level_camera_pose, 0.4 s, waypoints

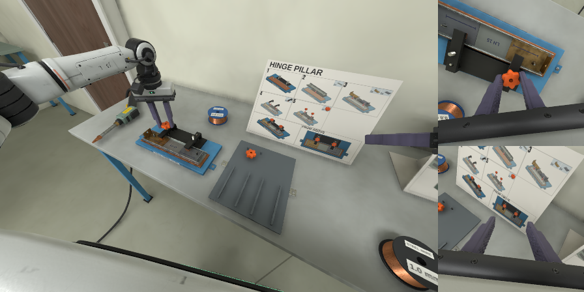R 422 261 259, -3 71 71, 100 -1 5, 68. L -219 388 470, 0 100 0, -100 0 -7, 37. Base. Head 12 48. Camera 1325, 0 74 67, 100 0 0
R606565315497571571600499505068 L445597367500600500400500493037 B500500500 E500500

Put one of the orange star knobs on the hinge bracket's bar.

L445597367500600500408500538027
